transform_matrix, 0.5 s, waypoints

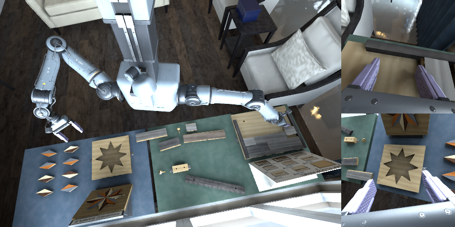R 293 -436 342, 35 45 -82, 56 -80 -20, 94. L -29 976 40, -20 76 -62, 97 25 0, 73. Base. Camera 551 197 1331, -40 -7 -91, -9 100 -4
right matrix: 0.749 0.562 0.352 0.293 0.389 -0.802 0.454 -0.436 0.537 -0.203 -0.819 0.342; gripper: 0.094
left matrix: -0.158 0.967 -0.200 -0.029 0.598 0.255 0.760 0.976 0.786 0.000 -0.619 0.040; gripper: 0.073
base: 0.000 0.000 0.000

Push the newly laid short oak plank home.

right matrix: 0.749 0.562 0.352 0.293 0.388 -0.802 0.454 -0.436 0.537 -0.204 -0.819 0.342
left matrix: -0.158 0.967 -0.200 -0.003 0.598 0.255 0.760 0.983 0.786 0.000 -0.619 0.038
